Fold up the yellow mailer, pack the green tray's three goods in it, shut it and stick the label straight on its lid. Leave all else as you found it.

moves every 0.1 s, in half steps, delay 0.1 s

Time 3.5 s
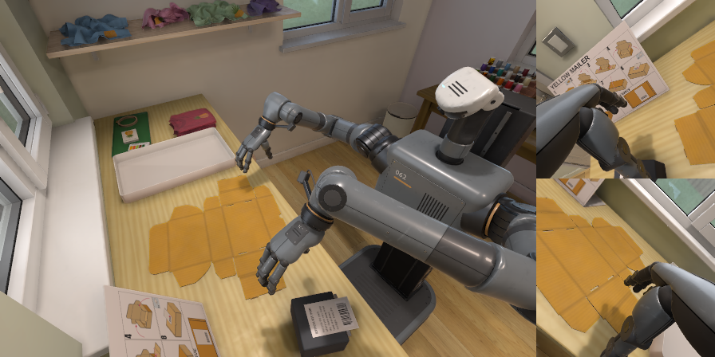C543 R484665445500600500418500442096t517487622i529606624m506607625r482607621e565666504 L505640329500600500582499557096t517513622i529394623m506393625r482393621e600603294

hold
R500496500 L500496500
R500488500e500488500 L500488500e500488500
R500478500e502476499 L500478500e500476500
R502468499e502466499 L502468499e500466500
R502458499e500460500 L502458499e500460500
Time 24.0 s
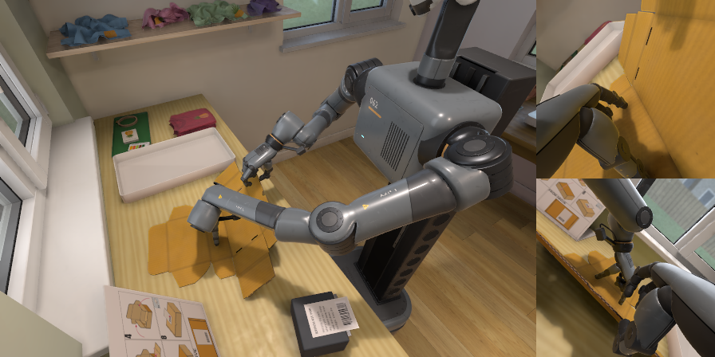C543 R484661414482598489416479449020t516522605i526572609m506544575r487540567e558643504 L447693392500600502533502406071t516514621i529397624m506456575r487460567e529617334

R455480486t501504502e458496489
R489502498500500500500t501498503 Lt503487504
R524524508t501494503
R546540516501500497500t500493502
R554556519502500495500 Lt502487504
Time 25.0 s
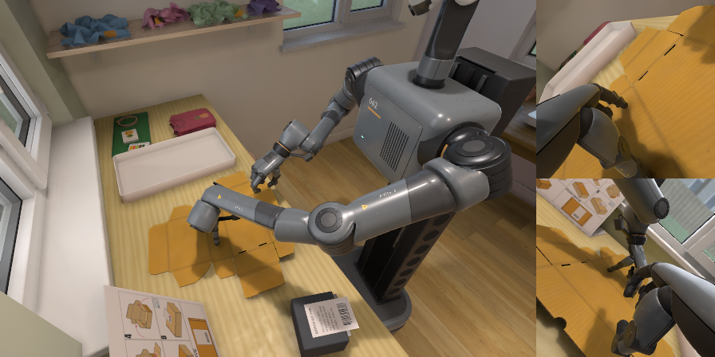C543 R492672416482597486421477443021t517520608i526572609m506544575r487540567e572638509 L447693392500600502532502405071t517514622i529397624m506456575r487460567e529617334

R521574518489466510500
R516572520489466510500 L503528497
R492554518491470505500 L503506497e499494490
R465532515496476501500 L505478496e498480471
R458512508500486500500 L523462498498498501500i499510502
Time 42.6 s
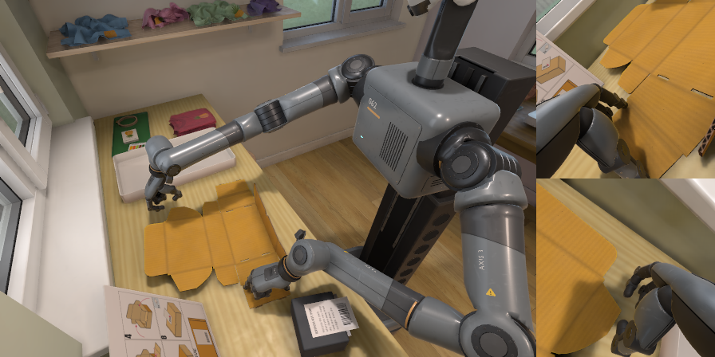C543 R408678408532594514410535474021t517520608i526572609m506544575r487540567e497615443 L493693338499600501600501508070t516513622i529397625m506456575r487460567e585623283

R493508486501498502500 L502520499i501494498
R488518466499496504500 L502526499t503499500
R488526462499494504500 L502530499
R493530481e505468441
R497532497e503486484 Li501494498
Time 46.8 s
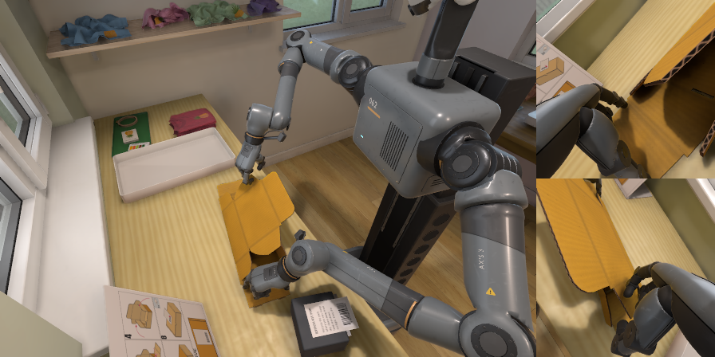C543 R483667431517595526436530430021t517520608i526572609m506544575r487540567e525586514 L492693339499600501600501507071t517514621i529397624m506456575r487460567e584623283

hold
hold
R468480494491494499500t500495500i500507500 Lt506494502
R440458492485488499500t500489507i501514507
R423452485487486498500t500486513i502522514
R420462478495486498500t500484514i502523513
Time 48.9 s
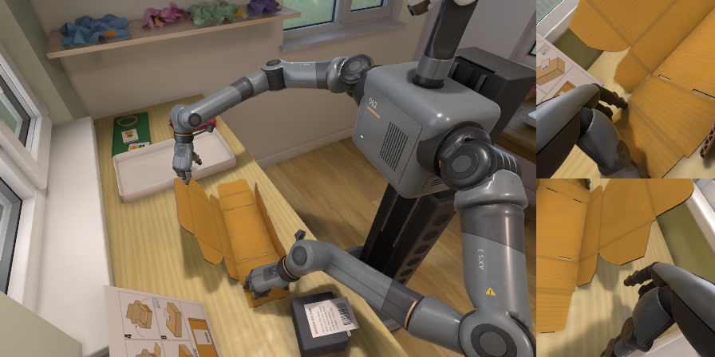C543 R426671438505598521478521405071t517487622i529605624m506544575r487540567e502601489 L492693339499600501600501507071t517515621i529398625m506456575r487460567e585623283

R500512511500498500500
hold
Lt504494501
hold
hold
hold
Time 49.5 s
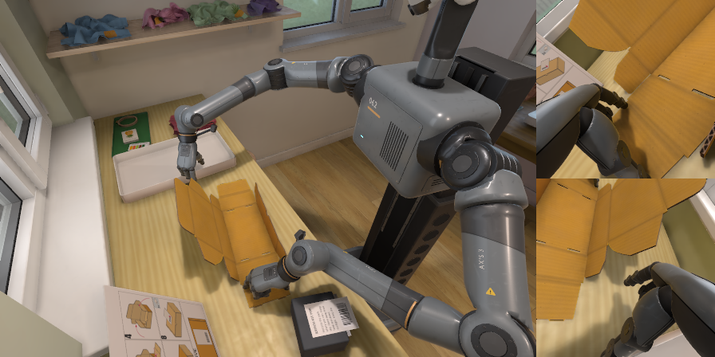C543 R427674440504598520480521404071t517487622i529605624m506544575r487540567e504602491 L492693339499600501600501507071t517515620i529397624m506456575r487460567e584623283

hold
hold
hold
hold
hold
hold
Lt504494502
hold
hold
hold
hold
hold
hold
hold
Lt503494501
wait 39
Lt504494502
hold
hold
hold
hold
hold
hold
hold
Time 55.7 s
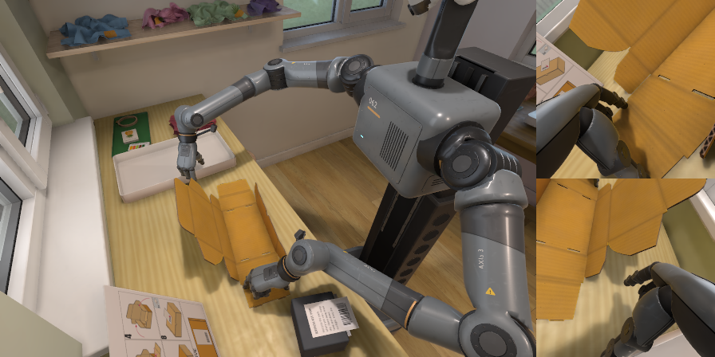C543 R427674440504598520480521404071t517487622i529605624m506544575r487540567e503602491 L492693339499600501600501508071t517514621i529398625m506456575r487460567e585623283

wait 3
Lt504493502
hold
hold
Lt504494501
R497504499
R513528506 L506528498
R536562513500502500500 L506526498
R548568498
R545546471
R546524469
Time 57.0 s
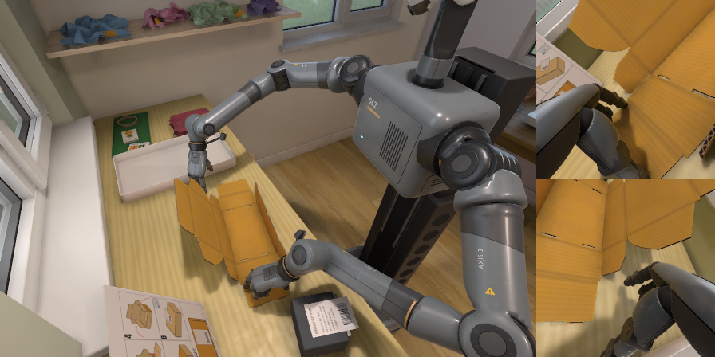C543 R435684441505598520479521404071t517487622i529605624m506544575r487540567e507604495 L492693339499600501600501508071t517514621i529397624m506456575r487460567e585623283

R556514491
R563506505e533476544
R570502505e532470542
R566498489499500498500
R559496470
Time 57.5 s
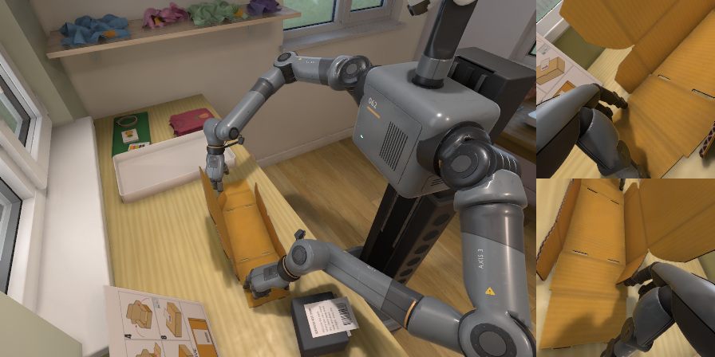C543 R450686439504598520479521404071t517487622i529605624m506544575r487540567e514601504 L492693339499600501600501508071t517514621i529397624m506456575r487460567e584623283

R542494451
R527496439
R507496436
R489496438
R477502447i500502499
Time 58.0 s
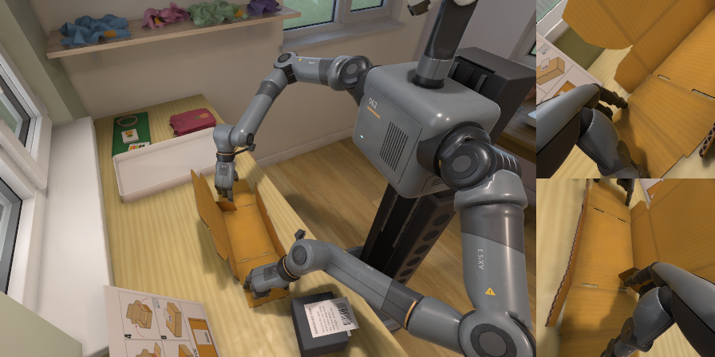C543 R460684425505598520479521404070t517487622i529604624m506544575r487540567e514601504 L492693339499600501600501508071t517514621i529397624m506456575r487460567e584623283

R476510456
R491506480
R516496509i500503499
R533486544
R537482568
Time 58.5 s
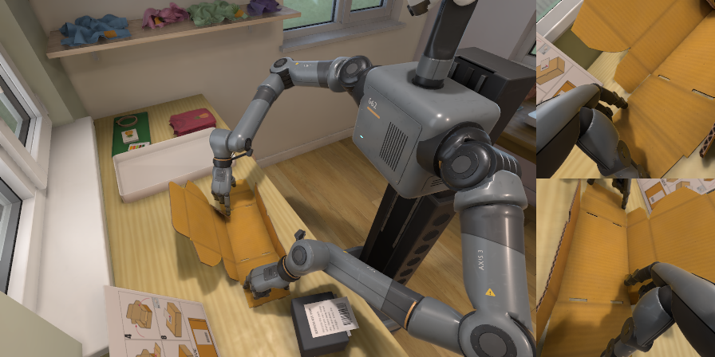C543 R460684421505598520479521404071t517487622i529606623m506544575r487540567e510604500 L492693339499600501600501508071t517514621i529397624m506456575r487460567e585623283

R533482582502500499500
R532484589504500499500i500499500 Lt503494502
R533484592508500497500i500499501
R535486594511500496500
R539494586511500496500
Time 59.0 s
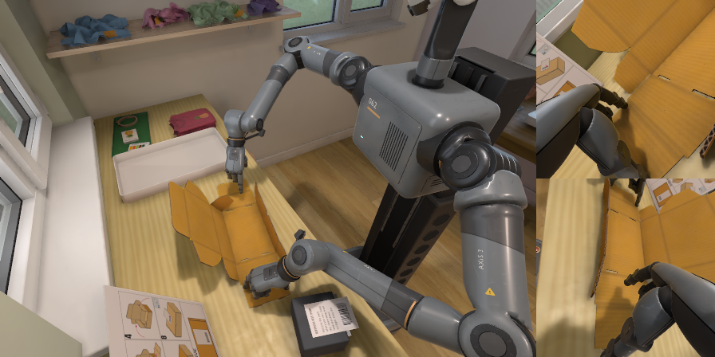C543 R470679444505597524479524405071t517487622i529606623m506544575r487540567e524591513 L492693339499600501600501508071t517514621i529398625m506456575r487460567e585623283

R544504576511500496500
R549522542 Lt503494501
R549538502
R528538471
R495524455502500499500e473538489
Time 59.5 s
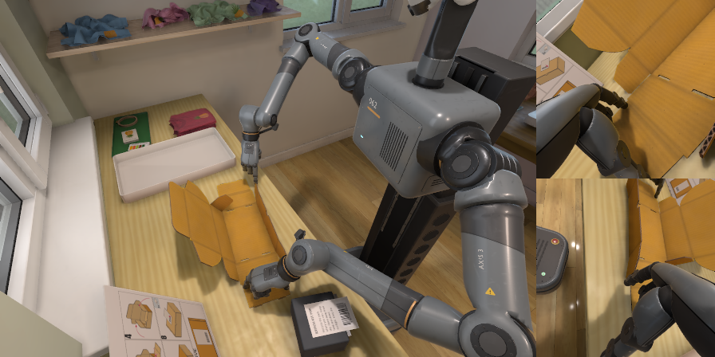C543 R483683456507595529480530407071t517487622i529606624m506544575r487540567e533581518 L492693339499600501600501508070t517514621i529397624m506456575r487460567e584623283

R464512451501500497500e459540481
R443506454496500495500
R443508454486502486500
R455516450474502473500
R475520443467504467500
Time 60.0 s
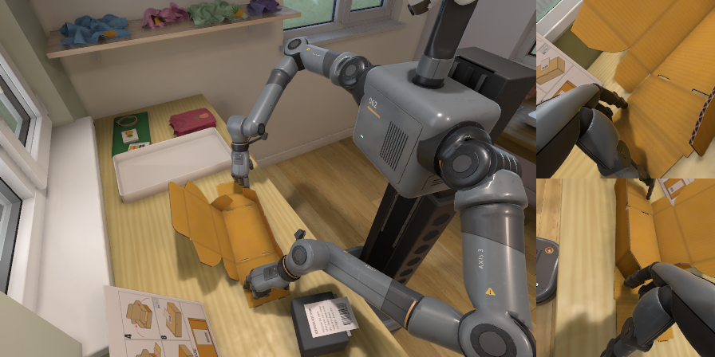C543 R474686444515596523481526405071t517487622i529604624m506544575r487540567e524592513 L492693339499600501600501508070t517514621i529397624m506456575r487460567e584623283

R497524437466506465500
R517520441474506475500i500502499 L505526496
R528512448487504488500
R537506459496502495500i500503499
R539506473499500498500
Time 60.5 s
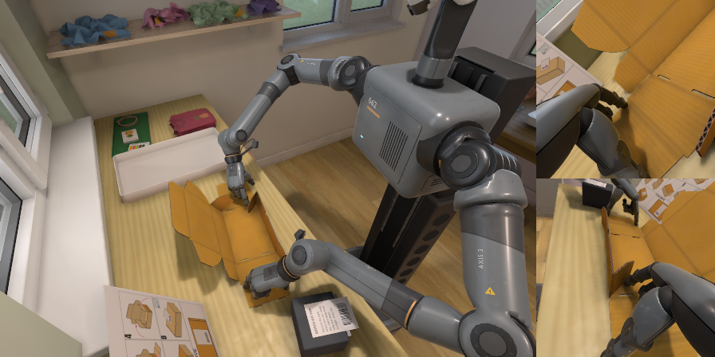C543 R477690428535594501481508402071t517487622i529604624m506544575r487540567e517604506 L492693339499600501600501508070t517514621i529397624m506456575r487460567e585623283

R529506486i500502499
hold
R499502498i500500499
Ri500499500
Ri500497501
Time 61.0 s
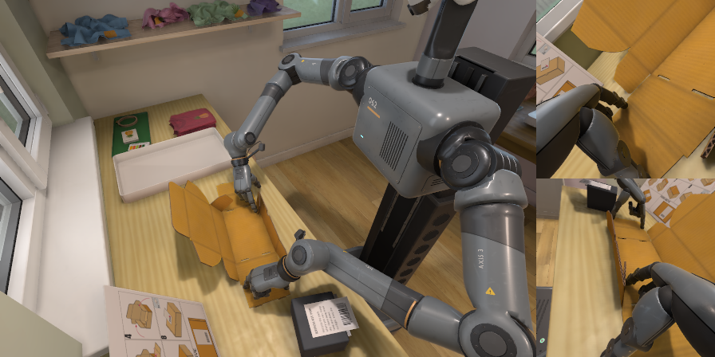C543 R482691426536593501481508402071t517487622i529606623m506544575r487540567e518604507 L492693339499600501600501508070t517514621i529397624m506456575r487460567e584623283

Ri499494502
Ri499493502
R498502501i499492502
Ri499493502
Ri499493502
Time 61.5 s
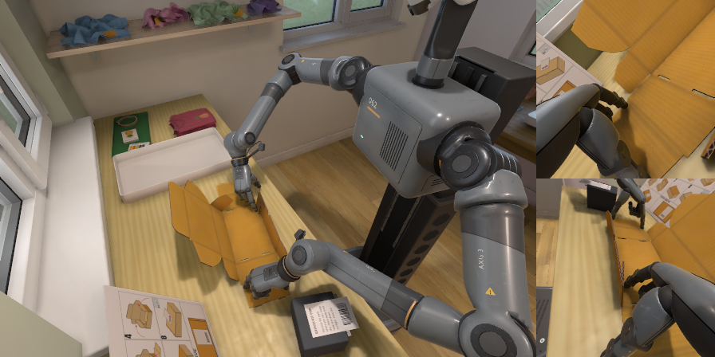C543 R482691426536593501481508402068t517487622i528599625m506544575r487540567e518604507 L492693339499600501600501508070t517514621i529397624m506456575r487460567e585623283

Ri499493502
R499502498i499495501
hold
R492502503t500510502i499495501
R470502511t500516502i499494500
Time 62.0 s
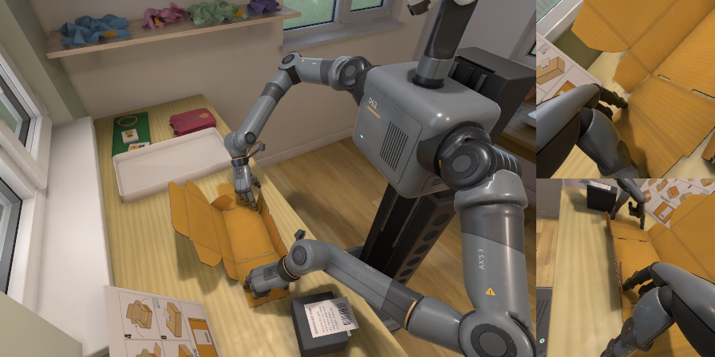C543 R482691426536593501481508402066t517487622i528595626m506544575r487540567e518603508 L492693339499600501600501508070t517514621i529397624m506456575r487460567e585623283

R453502523t500517497i499493496
R449502542t501512493i500495494
R454496555501498502500t501511486i500494489 Lt502495502
R452478555500492511500t500511487i499490486e500478506
R448460550501488521500t499511491i499490489 L506522498
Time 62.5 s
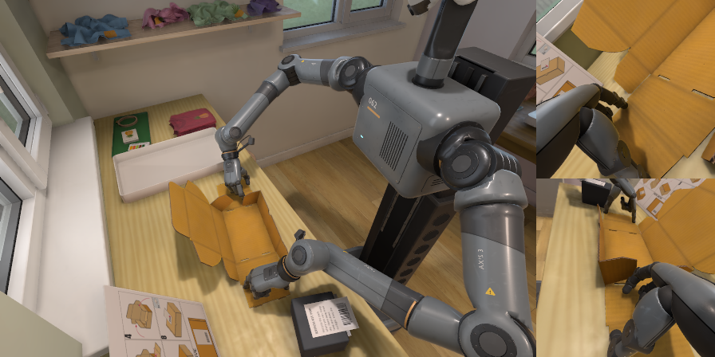C543 R471690436534594501482508402036t518511614i527583617m506544575r487540567e518604507 L492693339499600501600501508071t517514621i529398625m506456575r487460567e585623283

R442444546504482528500t499500500i500501500 L506512500
R448446538502480529500t501506498i500496497m500500498r500500499 L506498500t502494501
R464472525497482520500t501503499i500498498m500499500r500500501 L504478501
R485502516491484510500t500501498r500500501 L501464504499506498500t500498500
R493516511487486507500t500499500i500499500m500500501r500500501 L494470513499530498500t499503500i501495499
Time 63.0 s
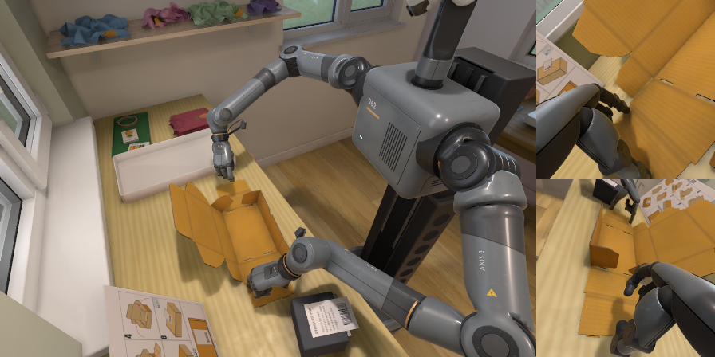C543 R458680446513599504497504400023t518520608i527574609m506544574r487540567e519597510 L493690339500600501600500508060t519509622i528409627m506456575r487460567e585622282

R495518510487486507500t500504499i499494498m500500499r500500498 L490484520499552498500t498504500i501488497
R494518508489486506500t501510498i499489497m500500497r500500497 L490492520500560500500i502487497e476454487
R493516509489486506500t500499500i500500501m500501500r500500499 L491492522500560500500e471452489
R495518510487486507500t499497501m500500501r500500501 L490492525500560500500e460454495
R495518510487488507500 L489492529500560500500i500499500e453450498
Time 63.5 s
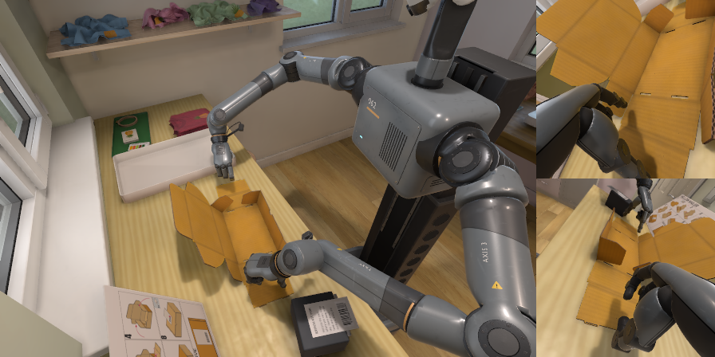C543 R456684448507600494510493401017t518523607i526569608m506544574r487540565e519602509 L491686344501600500592499461070t517513622i529395624m506456575r487460567e580612279

R493516511489488506500t500499500 L487494534500556500500e444456505
R495514510491488505500 L481496549502552499500
R498508505495492504500 L473500580502544499500
L467502603500536500500
L466506614500534500500
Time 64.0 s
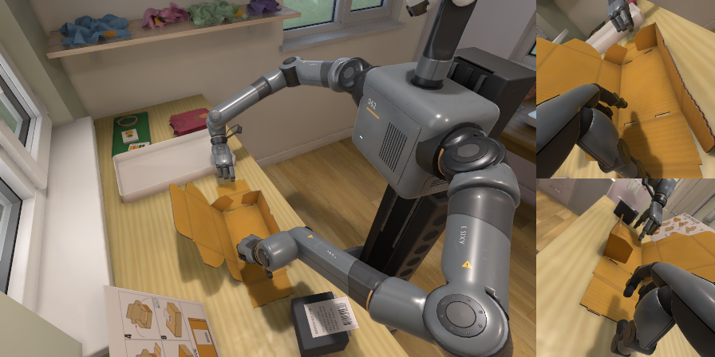C543 R455687450503599487520486403021t517521607i526573609m506544575r487540566e519606507 L486685356501600501567500425070t517513622i529396624m506456575r487460567e563603282

L467510605500530500500
L477528574500518500500
R500500500 L488542538500508500500
L498544511
L500534500
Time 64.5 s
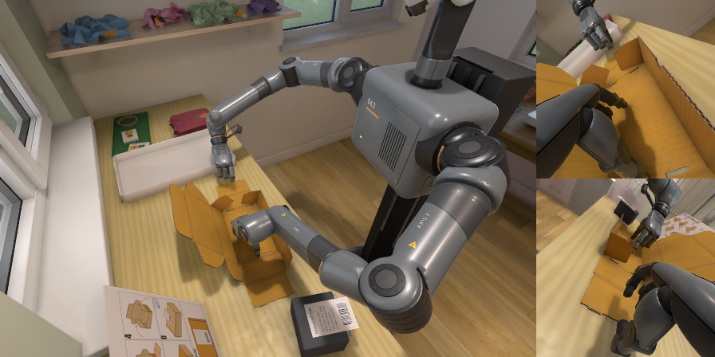C543 R455687451503599487520486403021t517521607i526573609m506544575r487540566e519606507 L479692379502600500548499412070t517513622i529396624m506456575r487460567e546609296

L501520497
hold
Li500498499
hold
Lt501498501
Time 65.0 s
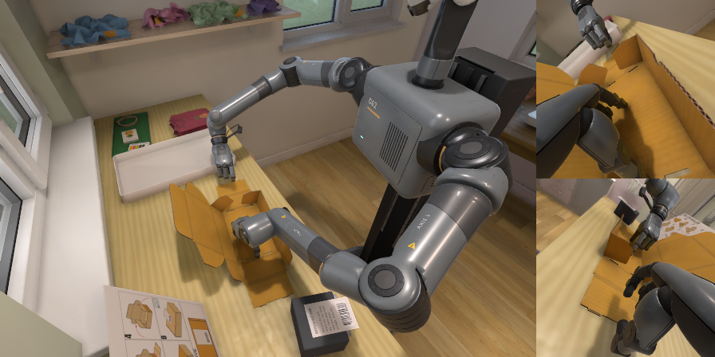C543 R455687450503599487520486403021t517521607i526573609m506544575r487540566e519606507 L479693379500600501548501412071t517514621i529397624m506456575r487460567e546611297

R497512492 L502522495i500496499
R497530484500496500500 L502528495
R496538482 L502530495t501497501
R495534487500496500500 Li500496499
R495526493
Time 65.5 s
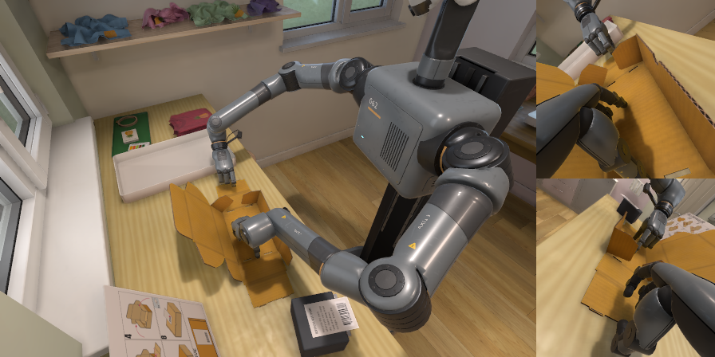C543 R455691448503599487522486403021t517521607i526573609m506544575r487540566e518610505 L479693379500600501548501412072t517515621i529396624m506456575r487460567e546611297

R495522498
R496518499 Lt501496502
hold
Lt501495501i500496498
Rt499499502
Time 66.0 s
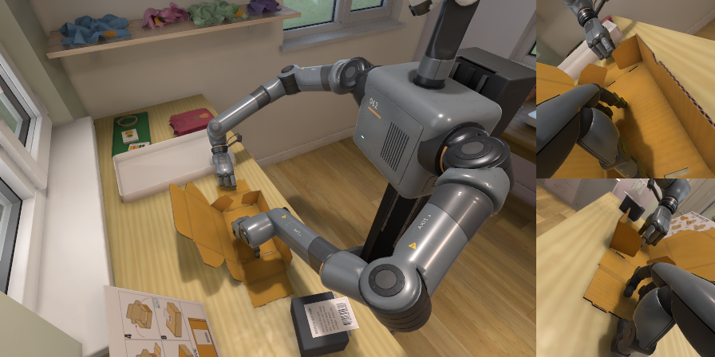C543 R455695447503599487523487404020t518521606i526573609m506544575r487540566e517612503 L479693379500600501548501412072t517514621i529396624m506456575r487460567e546611298

Lt501495502i500495498
R497508497t499498502
R499506492
R500506489
R500508489 L501530496499500498500i500495498
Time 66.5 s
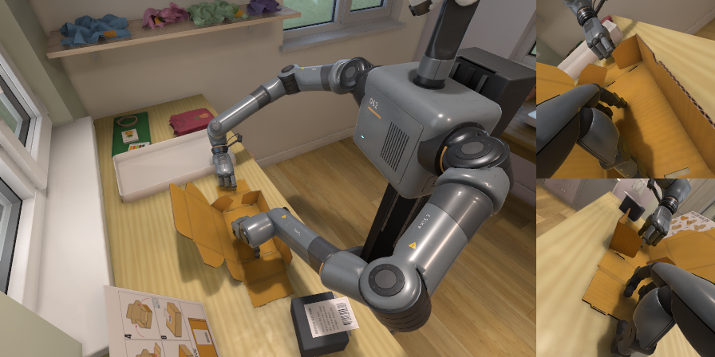C543 R456695446503599487523487404022t517520608i526573609m506544575r487540566e517612503 L479693379500600501548501412071t517514621i529396624m506456575r487460567e546611298

R500508489 Lt501494502
R502508487 Li501494498
hold
R500510489497500497500
Rt501502500 Lt501493502
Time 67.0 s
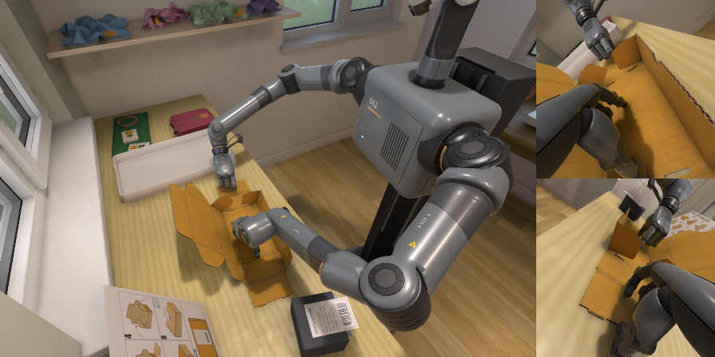C543 R456695445502599487523487403024t516518608i526573609m506544575r487540566e517612503 L479693379500600501548501412072t517514621i529395624m506456575r487460567e545611298

R501510491t501503500
hold
R501508491t501504499
R501504491t501505499 L501528497t501492502
R501496491497500497500t502506499e498492501
R500482489495500498500t502507498
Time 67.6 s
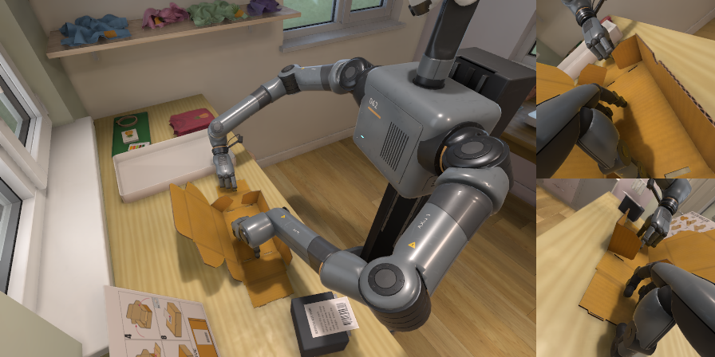C543 R456695445503599487523487403025t516517609i526573609m506544575r487540566e517612504 L479693379500600501548500412072t517514621i529394623m506456575r487460567e545611298

R503470484492500496500 Lt500492503
R505466479490498497500t502508497
R507464472490498497500t502509497
R509466465490500495500t502510497 Li500496498
R511472460490500495500 Lt500491503
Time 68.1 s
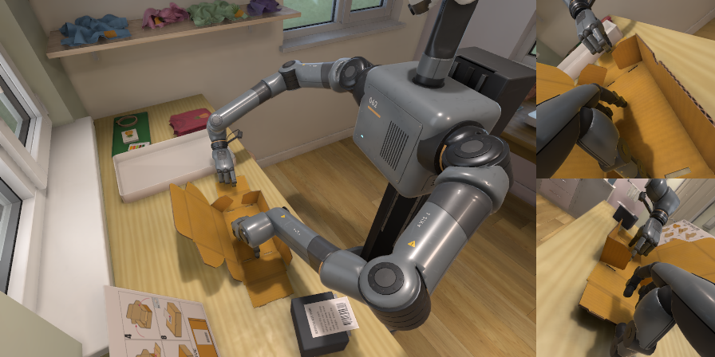C543 R457687443503598482523482404025t517517608i526573609m506544575r487540566e518608506 L479693379500600501548500412072t517514622i529395624m506456575r487460567e546611298

R512480457490500495500t502510498
R511492464492500496500t502509499
R508502474 Lt501491503
R499508498499500498500t501503501 Lt501491503i500499500
R489514527506500500500t500499503 Li500501501
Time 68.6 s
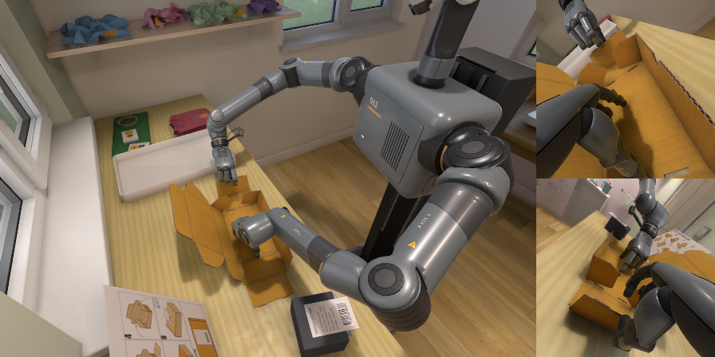C543 R459680435505597476522476406015t518527604i526573609m506544575r487540566e518607506 L479693379501600500548500412072t517513622i529393622m506456575r487460567e545611298

R482520545509500501500t500497503e498494501 Li500504501
R481526547511500500500t500495503e495496498 Li500505502
R482538540510500503500t500495502e497502497 Li500506502
R487552528509500501500t499495501 Li499507502
R491546516506500500500t499497500 Li499508502
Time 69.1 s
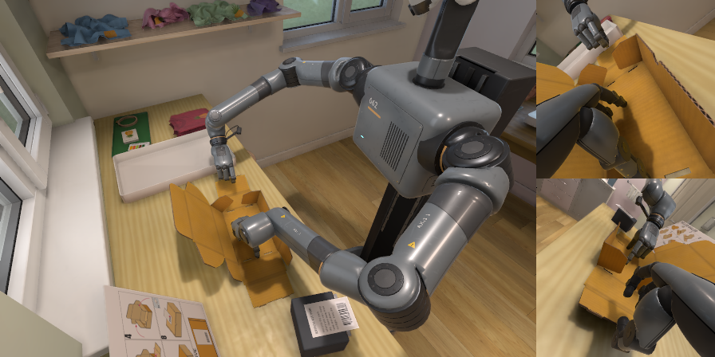C543 R456685445504599483523483404018t518523608i526573609m506544575r487540566e518607506 L479693379500600501548501412072t517514622i529394624m506456575r487460567e545611298

R493524505 Lt501490503i499508502
R496508499 Li499509502
Lt501489503i499510502
Lt501488504i499511503
R496514499 Li499513503
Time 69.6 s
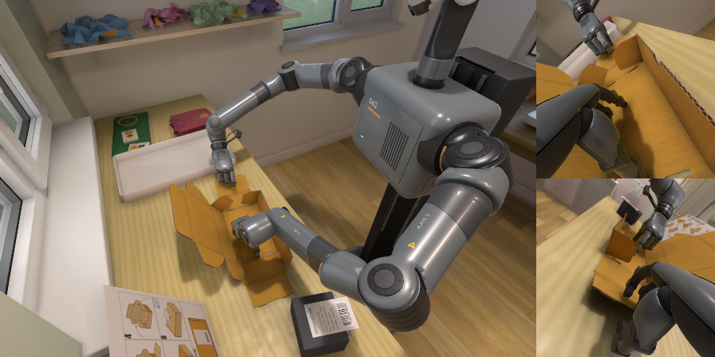C543 R455691447503599486523486404021t517521608i526573609m506544575r487540566e517609505 L479693380500600501548501412073t517515621i529395623m506456575r487460567e545611298

R495530498 Lt501487504i498514504
R499530492
R502516482 Lt501486504
R507502472i500500499 L504530492
R509492465498500501500
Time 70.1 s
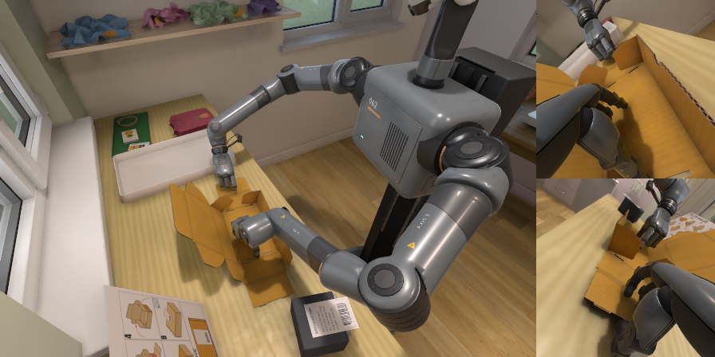C543 R456695445504599486523486404022t517520608i526572609m506544575r487540566e517612503 L479693380500600502548502412072t517515621i529397625m506456575r487460567e546611298

R509470465491500499500 Lt502485504
R504440471483500495500
R506426470483500495500i500500501e505474515 Lt502484504
R509426465486500496500e505468515
R511432458488500496500
